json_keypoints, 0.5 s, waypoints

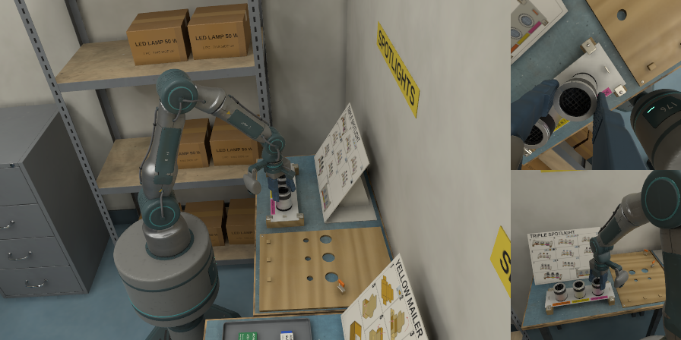R 428 123 95, 0 0 -100, -84 -54 0, 59. Base. Camera 389 -1159 1183, -2 80 -60, 99 -5 -10
{"arm": {"points": [428.2, 123.4, 214.6, 461.2, 144.5, 94.5, 395.0, 101.6, 94.7]}, "base": [0.0, 0.0, 0.000]}

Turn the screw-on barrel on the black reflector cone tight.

{"arm": {"points": [430.4, 152.5, 214.6, 461.4, 134.0, 94.3, 398.1, 172.0, 94.8]}, "base": [-0.1, 0.0, 0.001]}
